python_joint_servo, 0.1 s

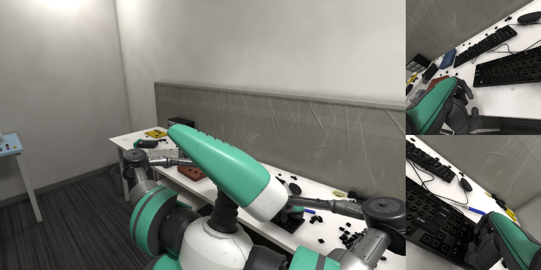R joints 126 26 -117 106 53 -74 107, 607 -56 28, 14 -3 -99, 96 -26 15, 10, tips 18 29 107, 18 64 108, 7 44 74, -9 40 66, -22 39 59. L joints 142 68 -123 123 63 -72 77, 551 267 82, 0 0 -100, -95 -31 0, 10, tips 18 -29 106, 18 -64 108, 6 -43 74, -10 -40 66, -21 -39 60. Torso joints 108. Base. Camera -240 -209 702, 76 56 -33, 59 -80 -1
right.servo_j([2.207, 0.452, -2.044, 1.858, 0.926, -1.287, 1.860])
right.gripper.move(0.010)
right.move_thumb(0.018, 0.029, 0.107)
right.move_index(0.018, 0.064, 0.108)
right.move_middle(0.007, 0.044, 0.074)
right.move_ring(-0.009, 0.040, 0.066)
right.move_little(-0.022, 0.039, 0.059)
left.servo_j([2.485, 1.191, -2.143, 2.150, 1.104, -1.251, 1.352])
left.gripper.move(0.010)
left.move_thumb(0.018, -0.029, 0.106)
left.move_index(0.018, -0.064, 0.108)
left.move_middle(0.006, -0.043, 0.074)
left.move_ring(-0.010, -0.040, 0.066)
left.move_little(-0.021, -0.039, 0.060)
torso.move(0.108)
base.move(0.000, 0.000, 0.000)

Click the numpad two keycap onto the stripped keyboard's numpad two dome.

right.servo_j([2.210, 0.456, -2.046, 1.865, 0.927, -1.288, 1.860])
right.move_thumb(0.017, 0.029, 0.107)
right.move_index(0.017, 0.064, 0.108)
right.move_ring(-0.009, 0.041, 0.065)
right.move_little(-0.021, 0.039, 0.059)
left.move_thumb(0.017, -0.028, 0.106)
left.move_index(0.018, -0.064, 0.107)
